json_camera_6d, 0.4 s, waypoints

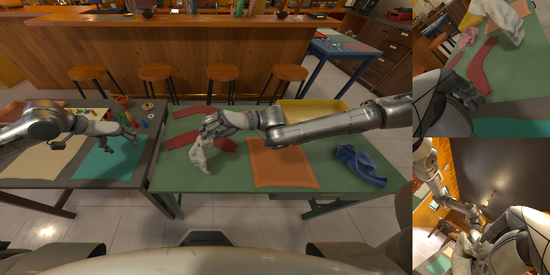R 1 -3 481, -76 47 44, -64 -44 -63, 6, tips 17 43 133, 25 63 135, 6 66 135, -11 61 131. L -342 40 563, 0 64 77, -87 38 -32, 69, tips 12 -8 134, 25 -94 135, 7 -93 135, -11 -94 131. Base. Head 0 50. Camera 1397, 0 -64 -77
{"right": {"position": [0.001, -0.003, 0.481], "rotation": [0.106, 0.764, -0.637, -0.638, -0.439, -0.632], "gripper": 0.006, "thumb": [0.017, 0.043, 0.133], "index": [0.025, 0.063, 0.135], "middle": [0.006, 0.066, 0.135], "ring": [-0.011, 0.061, 0.131]}, "left": {"position": [-0.342, 0.040, 0.563], "rotation": [0.497, 0.668, -0.554, -0.868, 0.380, -0.320], "gripper": 0.069, "thumb": [0.012, -0.008, 0.134], "index": [0.025, -0.094, 0.135], "middle": [0.007, -0.093, 0.135], "ring": [-0.011, -0.094, 0.131]}, "base": [0.000, 0.000, 0.000], "head": [-0.002, 0.871]}

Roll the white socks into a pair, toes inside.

{"right": {"position": [0.002, -0.003, 0.482], "rotation": [0.105, 0.764, -0.637, -0.639, -0.439, -0.632], "gripper": 0.000, "thumb": [0.017, 0.046, 0.132], "index": [0.024, 0.061, 0.134], "middle": [0.006, 0.065, 0.135], "ring": [-0.011, 0.061, 0.131]}, "left": {"position": [-0.342, 0.040, 0.563], "rotation": [0.497, 0.668, -0.554, -0.868, 0.380, -0.320], "gripper": 0.069, "thumb": [0.011, -0.008, 0.134], "index": [0.025, -0.094, 0.135], "middle": [0.007, -0.093, 0.135], "ring": [-0.011, -0.095, 0.131]}, "base": [0.000, 0.000, 0.000], "head": [-0.001, 0.871]}
